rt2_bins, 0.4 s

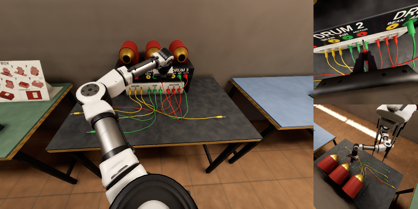R 904 -80 976, 49 0 -87, 0 -100 0, 12. Base. Head -4 44. Camera 252 -5 1378, 72 -5 -69, -6 -100 0

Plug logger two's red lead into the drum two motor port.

0 136 127 127 128 130 128 255 128 128 128 128 128
